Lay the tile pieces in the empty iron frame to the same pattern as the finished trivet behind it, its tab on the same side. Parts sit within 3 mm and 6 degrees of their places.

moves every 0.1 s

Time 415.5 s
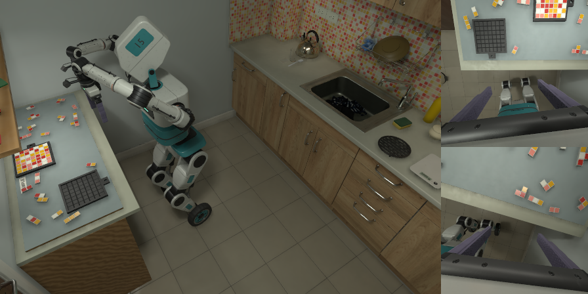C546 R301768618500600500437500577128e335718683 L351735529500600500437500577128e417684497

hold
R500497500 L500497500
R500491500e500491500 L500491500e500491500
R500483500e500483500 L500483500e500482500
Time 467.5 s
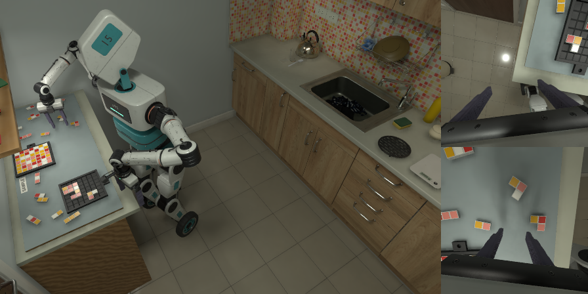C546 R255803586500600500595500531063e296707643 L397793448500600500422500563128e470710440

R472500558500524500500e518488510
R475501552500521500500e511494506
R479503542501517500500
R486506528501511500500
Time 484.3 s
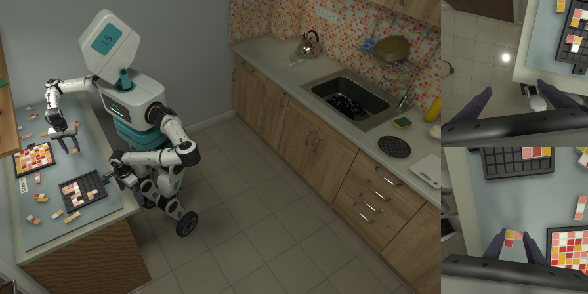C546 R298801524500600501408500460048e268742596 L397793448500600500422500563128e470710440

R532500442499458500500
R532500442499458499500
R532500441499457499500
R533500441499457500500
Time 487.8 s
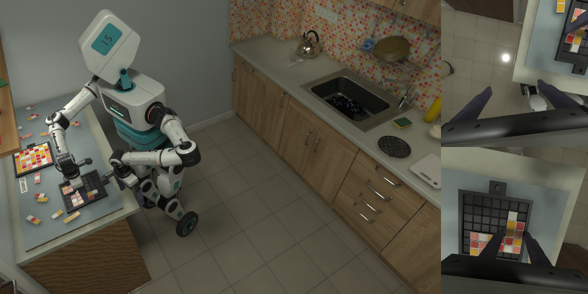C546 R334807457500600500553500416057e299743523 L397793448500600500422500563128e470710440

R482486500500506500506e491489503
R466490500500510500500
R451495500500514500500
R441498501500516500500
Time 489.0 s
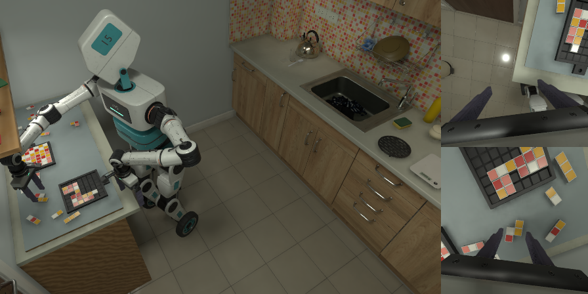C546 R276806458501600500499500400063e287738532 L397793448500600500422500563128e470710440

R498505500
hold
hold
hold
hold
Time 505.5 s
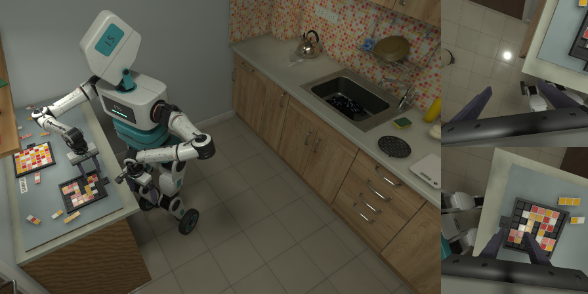C546 R340793481501600500423500436057e282738527 L410793448500600500415500553128e484710450

R501500499 L501500500 B501500558
B501500563
B500500568
B500500573
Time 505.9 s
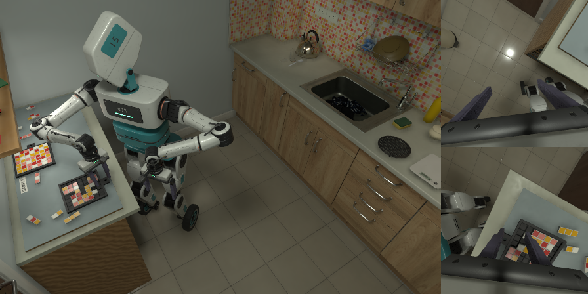C546 R358793470500600500438501421057e290738505 L433793454500600500406500533128e503710468

B501500577
R500499500500499500500 B501500579
R500500500 B501500581
B501500582
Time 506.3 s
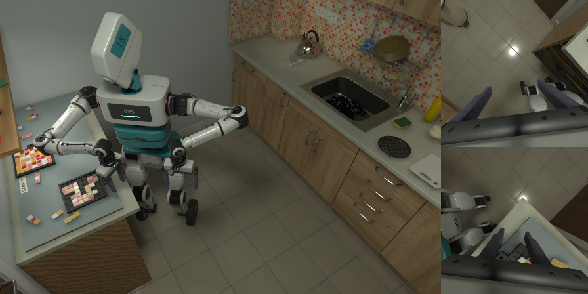C546 R380793463500600500460501408057e305738481 L457793465500600500400500509128e520710496

B500500582
B500500580
R500500500499500500500 B501500578
B501500576
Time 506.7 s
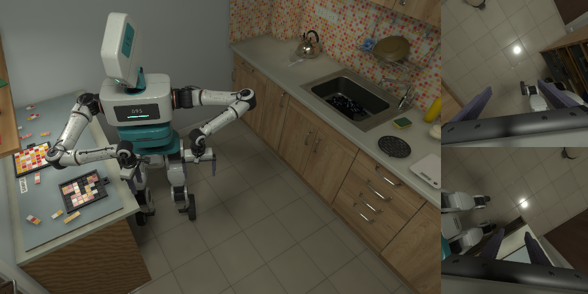C546 R403793461500600500484500401057e326738460 L477793482500600500401500485128e531710527

B501500573
B500500568
B500500562
B501500556
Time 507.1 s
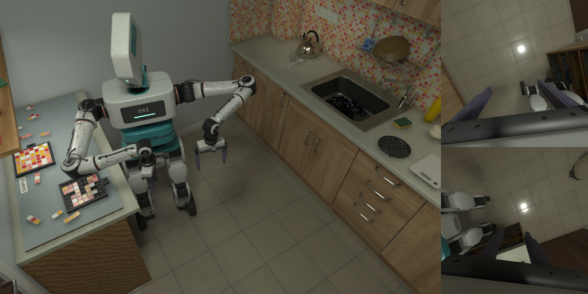C546 R422793464500600500504500400057e348738447 L491793500500600500406500465128e534710556

B501500550
B500500543
R499499500 B500500535
B500500527
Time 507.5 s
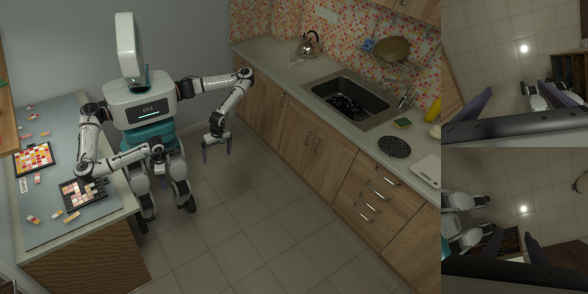C546 R433793467500600500516500401057e363738441 L497793511500600500411500454128e533710574

L500500499 B500500519
B500500510
R499500500500501500500 L499500499 B497500503
B485500500
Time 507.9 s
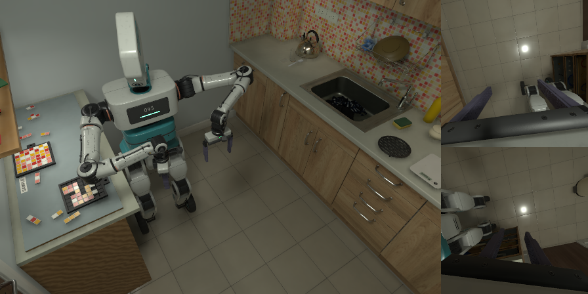C546 R435793469500600500518500402057e367738440 L497793514500600500413500451128e532710579

B470500499
B459500500
R499499502 B457500500
B465500500
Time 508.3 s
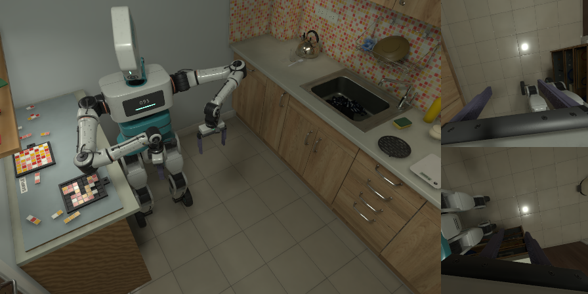C546 R426793484500600500518500402057e359738454 L489793529500600500413500451128e525710592

B480500500
B495500496
B502500485
B502500469
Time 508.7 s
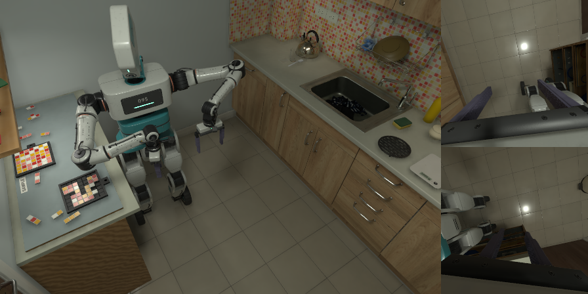C546 R422793485500600500515500401057e354738459 L486793528500600500411500454128e522710594

B501500455
L499499500 B500500444
R499500500 B500500435
B499500430
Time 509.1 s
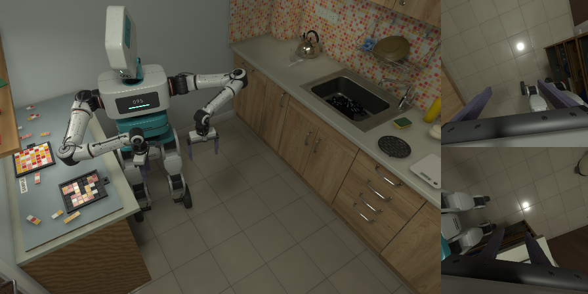C546 R406793480500600500497500400057e336738465 L477793511500600500404500471128e524710571

R499500500 L499500500 B499500429
B500500431
B500500436
B500500445
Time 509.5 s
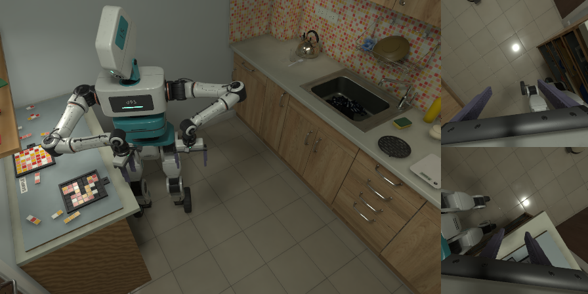C546 R387793479500600500477500403057e314738479 L462793495500600500400500491128e521710543

B500500457
B500500471
R501500500 L501500500 B500500486
R502500500 L501500501
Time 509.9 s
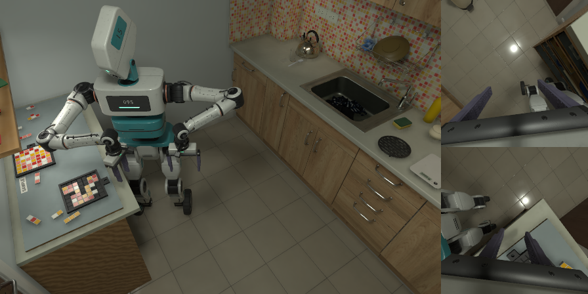C546 R380793479500600500470500405057e306738486 L456793489500600500400500498128e517710530

L501500501
hold
hold
R494501495500502500531
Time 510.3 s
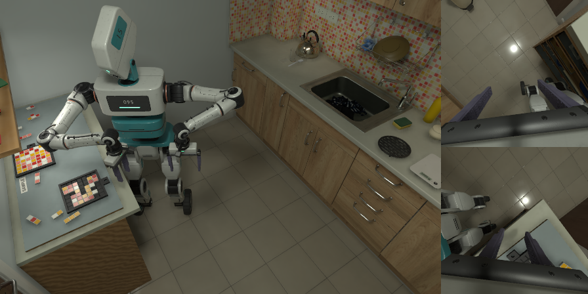C546 R380793479500600500470500405057e306738486 L456793490500600500400500498128e517710531

R486502487500504500500
R474505476500506500500
R463507467500509500500
R456508460500511500500
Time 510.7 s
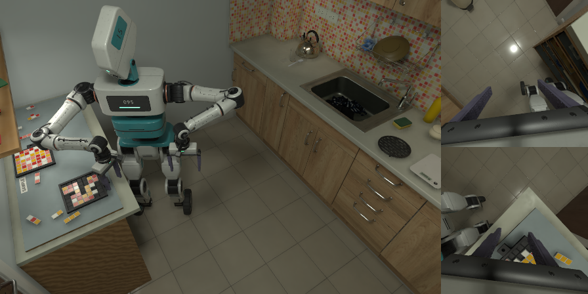C546 R369795469500600500461500408074e298739489 L456793490500600500400500498128e517710531

R453508457500512500500
R451509456500513500500
R451509455499513500500
R451508455499512500500
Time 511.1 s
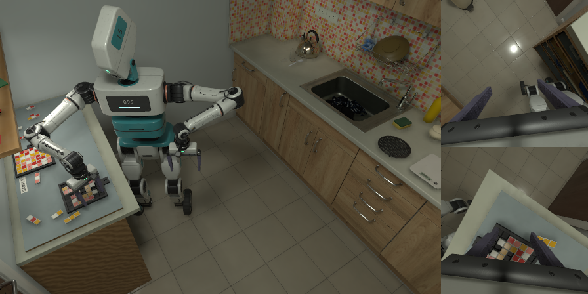C546 R345799448501600500442501418088e287739494 L456793490500600500400500498128e517710531

R452508456499512501500
R457509461499511501500e497496501
R464510467499509500500
R476510478499506500500
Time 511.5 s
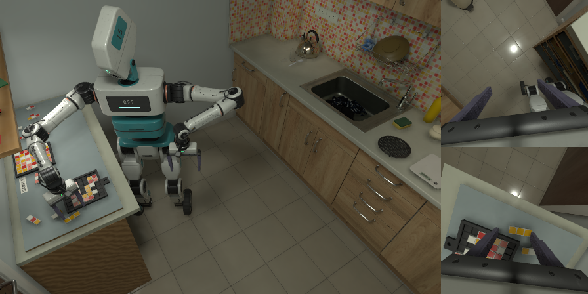C546 R327803432501600500431501428088e286738495 L456793490500600500400500498128e517710531

R488510488499504501500
R496507495
R500504498
R501502500
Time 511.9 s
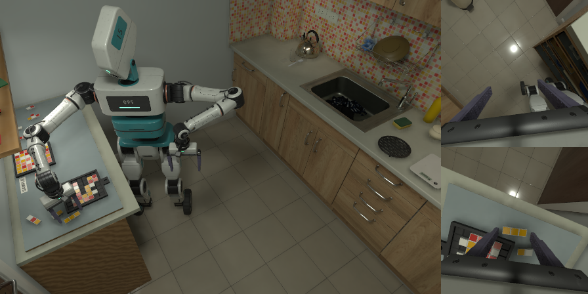C546 R326806430500600500429500430088e287739495 L456793490500600500400500498128e517710531

hold
hold
R500500500
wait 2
R499506500
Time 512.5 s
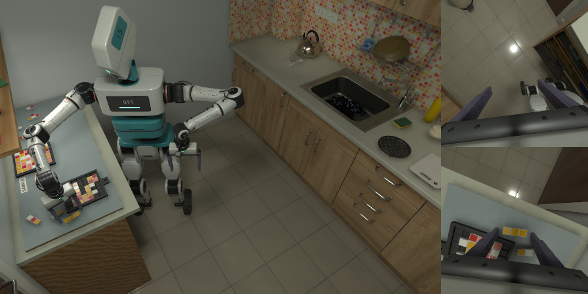C546 R326806430500600499429499430088e287739495 L456793490500600500400500498128e517710531

R498511500500499500500
R499513500
R500511500
R500506500
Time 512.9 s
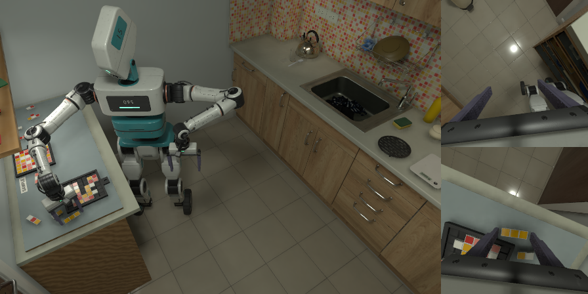C546 R325811430500600500430499429088e287741495 L456793490500600500400500498128e517710531

hold
hold
R500500500500500500476
hold
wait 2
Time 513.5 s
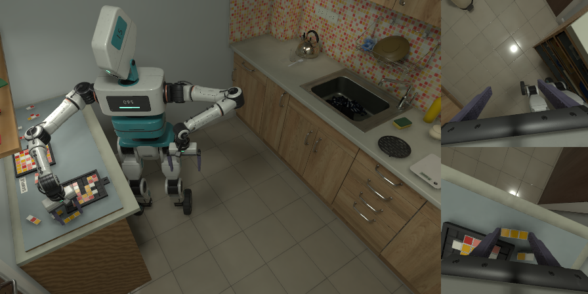C546 R325812430500600500430499429073e287742495 L456793490500600500400500498128e517710531

hold
hold
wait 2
R500493500
R500486501
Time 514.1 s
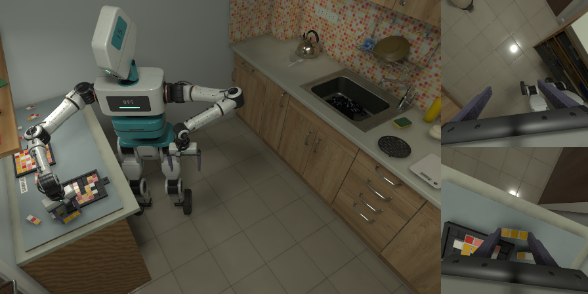C546 R325810430500600499430499429073e287741495 L456793490500600500400500498128e517710531

R498479506500501500500
R494477514500502499500
R488482527501504499500
R482490540501505500500e466493526
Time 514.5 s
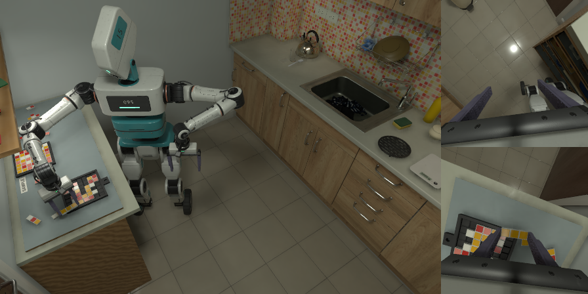C546 R322802437500600499427500431073e280738499 L457793490500600500400500498128e517710531

R478496551501506500500
R476499557501507500500
R475501559501508500500
R476501557502508500500
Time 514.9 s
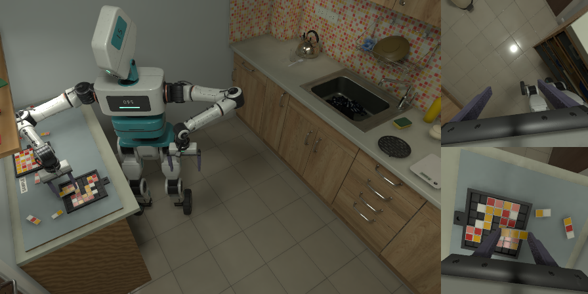C546 R311801463500600498420499440073e263736518 L456793490500600500400500498128e517710531

R480502550502507499500
R484504540501505499500
R489507526501503500500
R494508513
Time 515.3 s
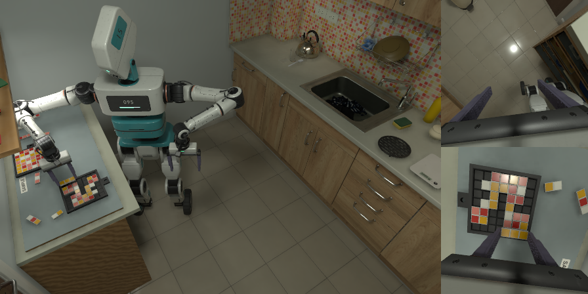C546 R305803478500600500416500446073e255733534 L456793490500600500400500498128e517710531

R498507505501501500500
R499504501
R500502500
hold
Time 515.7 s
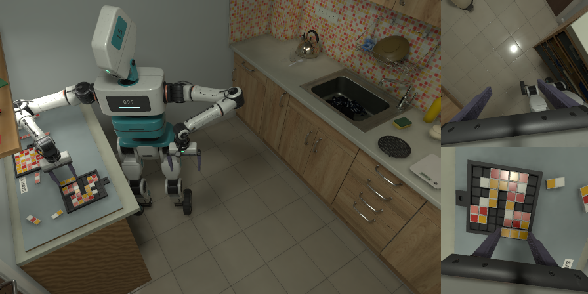C546 R305805479500600500416500446073e254733535 L456793490500600500400500498128e517710531

hold
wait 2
R499501500500499500500
R498502500
R498504500
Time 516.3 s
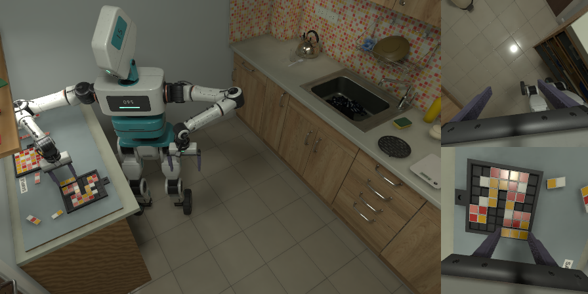C546 R305805479500600500416500446073e254733535 L456793490500600500400500498128e517710531

R499505500
R500506500
R500507500
R500507500
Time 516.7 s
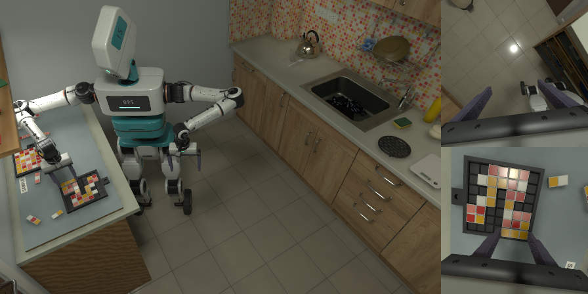C546 R304808479500600500416500446073e254734535 L456793490500600500400500498128e517710531

R500505500500500500510
R500503500500500500509
hold
hold
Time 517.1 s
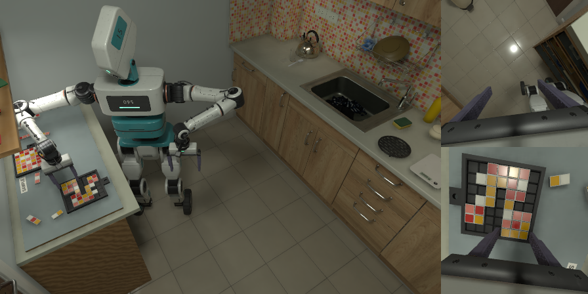C546 R304809479500600500416500446082e254735535 L456793490500600500400500498128e517710531

hold
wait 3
R500495500
R500491500500499500500
R497488501500494500500
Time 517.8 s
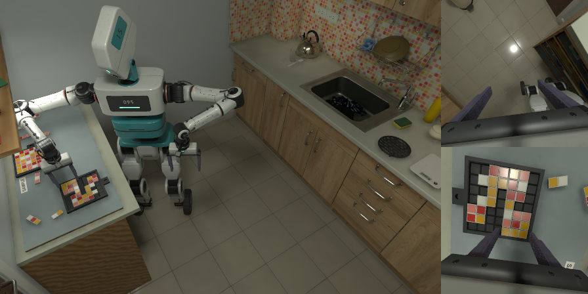C546 R304807479500600500417500444082e254734535 L456793490500600500400500498128e517710531

R492487502500486500506
R485490503500473500500
R478494504500461500500
R473498505500453500500
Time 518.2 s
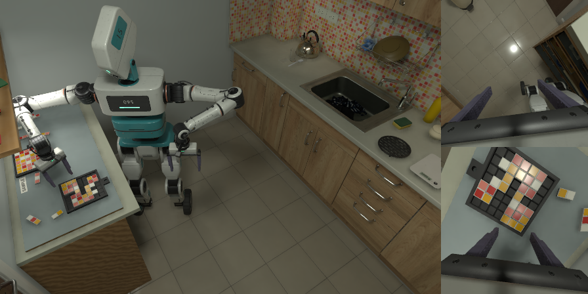C546 R298803480500600500443500418088e252731540 L456793490500600500400500498128e517710531

R471500506500448500500
R470500506500447500500
R470500506500451500500
R470500506499461500500
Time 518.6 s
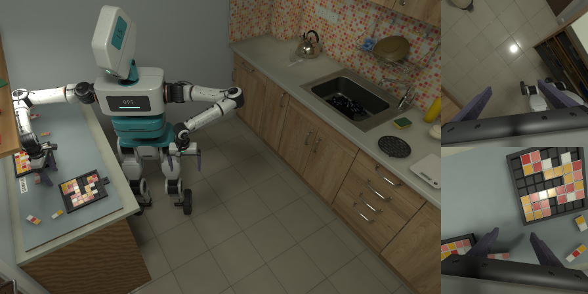C546 R284803483501600500523500403088e250727549 L456793490500600500400500498128e517710531

R470500506499473501500
R470500506500486501500
R470500507500495500500
R469500507500499500500
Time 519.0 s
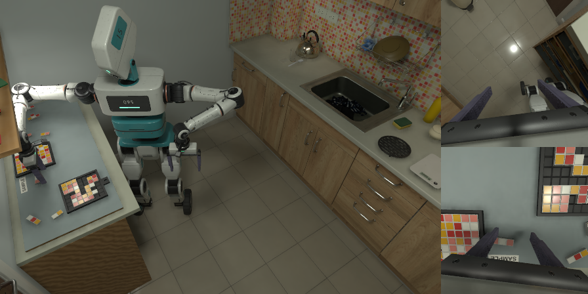C546 R270803486500600500541500409088e250724557 L456793490500600500400500498128e517710531

R470500506
R474501505
R479504504
R486506503
